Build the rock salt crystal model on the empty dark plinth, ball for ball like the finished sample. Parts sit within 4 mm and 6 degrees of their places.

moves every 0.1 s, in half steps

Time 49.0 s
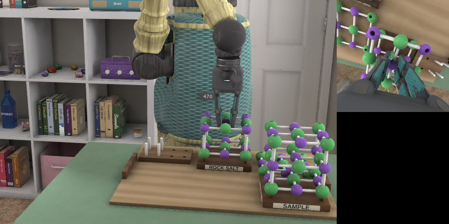C515 R539588558499600500401499512020e497455641

R500516500
R500518500
R500516500
R500510500
hold
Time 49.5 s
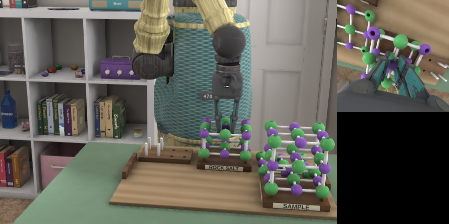C515 R539592558499600500401499512020e498456639

hold
R500502500500500500524
hold
hold
hold
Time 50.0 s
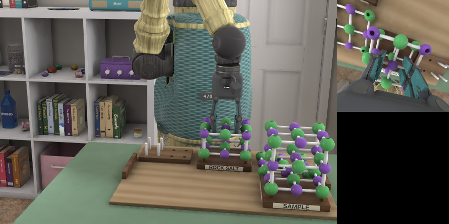C515 R539592558499600500401499512044e498456639

hold
hold
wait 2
R501480502
R500458500
R497428500
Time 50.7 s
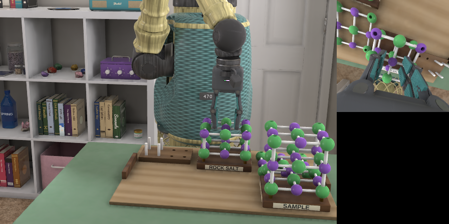C515 R539586558499600500401499512044e497455641

R487414500500500500478
R456434499
R423474497
R405518493e439498494
R403544493e442506482
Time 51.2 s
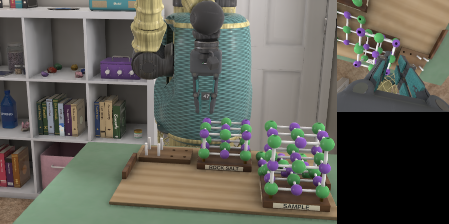C515 R522577557499600500401499512022e485451648

R405554496e450510478
R407552495e453512479
R409548495e454512480
R413548497e458512479
R435548498e470514478
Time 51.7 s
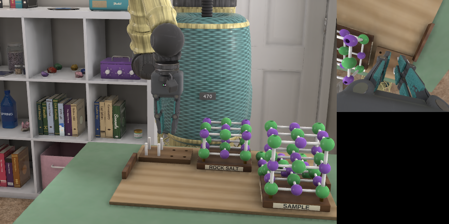C515 R499590555500600500401500512022e471454642

R458544498e481514476
R477536500
R492524499
R500510500
R501502502
